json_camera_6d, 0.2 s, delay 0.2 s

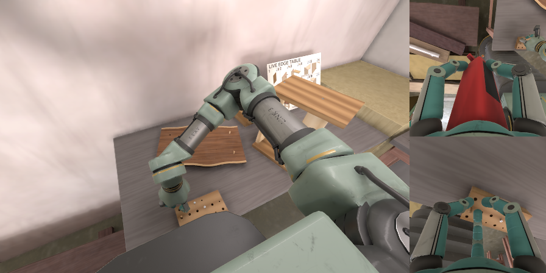R -94 237 590, -1 68 74, 95 -21 21, 17, tips 0 -17 147, 14 8 147, -15 8 147. L -406 24 206, -2 67 74, 58 -60 56, 39, tips 0 24 145, 19 -17 146, -31 -9 146. Base. Head -24 47. Camera 1530, 0 -68 -73
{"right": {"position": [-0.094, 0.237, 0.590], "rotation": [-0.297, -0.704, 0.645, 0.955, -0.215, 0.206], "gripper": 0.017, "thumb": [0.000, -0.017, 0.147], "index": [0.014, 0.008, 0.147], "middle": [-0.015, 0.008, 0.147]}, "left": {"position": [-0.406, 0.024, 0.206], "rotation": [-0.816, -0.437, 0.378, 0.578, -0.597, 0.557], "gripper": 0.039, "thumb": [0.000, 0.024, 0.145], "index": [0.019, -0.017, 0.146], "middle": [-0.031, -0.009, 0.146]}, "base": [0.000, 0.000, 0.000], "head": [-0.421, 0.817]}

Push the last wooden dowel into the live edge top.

{"right": {"position": [-0.082, 0.262, 0.567], "rotation": [-0.417, -0.665, 0.619, 0.909, -0.301, 0.289], "gripper": 0.017, "thumb": [0.000, -0.017, 0.147], "index": [0.015, 0.009, 0.147], "middle": [-0.014, 0.008, 0.147]}, "left": {"position": [-0.405, 0.023, 0.205], "rotation": [-0.816, -0.437, 0.378, 0.578, -0.596, 0.557], "gripper": 0.024, "thumb": [-0.001, -0.008, 0.125], "index": [-0.019, 0.006, 0.115], "middle": [0.016, 0.013, 0.113]}, "base": [0.000, 0.000, 0.000], "head": [-0.418, 0.818]}
